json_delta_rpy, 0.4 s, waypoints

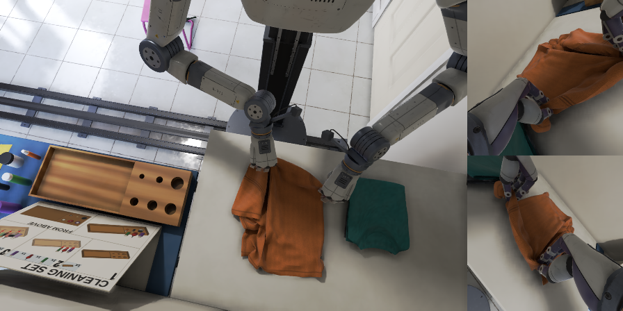R 341 1 41, 0 0 -100, 94 34 0, 0, tips 15 34 124, 22 48 125, 6 49 126, -12 47 122, -28 49 109. L 398 193 40, 1 0 -100, -94 35 -1, 0, tips 16 -37 125, 22 -51 126, 6 -51 126, -12 -47 122, -27 -49 109. Base. Camera 600 -39 893, -29 -8 -95, -19 98 -2

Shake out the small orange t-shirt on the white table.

{"right": {"position": {"x": -11.7, "y": 0.7, "z": -6.8}, "rotation": {"roll": 0.0, "pitch": 0.3, "yaw": 0.0}, "thumb": {"thumb_x": 4.2, "thumb_y": 35.5, "thumb_z": -17.3}, "index": {"index_x": -3.5, "index_y": -20.0, "index_z": -10.2}, "middle": {"middle_x": -0.6, "middle_y": -12.4, "middle_z": -7.3}, "ring": {"ring_x": 0.0, "ring_y": 0.4, "ring_z": 0.0}, "little": {"little_x": 0.3, "little_y": 0.1, "little_z": 0.0}}, "left": {"position": {"x": -10.3, "y": 0.1, "z": -5.0}, "rotation": {"roll": 0.0, "pitch": 0.2, "yaw": 0.0}, "thumb": {"thumb_x": 3.9, "thumb_y": -38.1, "thumb_z": -19.7}, "index": {"index_x": -3.9, "index_y": 20.8, "index_z": -9.8}, "middle": {"middle_x": -0.9, "middle_y": 10.2, "middle_z": -5.1}, "ring": {"ring_x": 0.0, "ring_y": -0.7, "ring_z": 0.0}, "little": {"little_x": 0.0, "little_y": -0.4, "little_z": 0.0}}, "base": {"forward": -0.1, "left": 0.0, "turn_left": 0.0}}
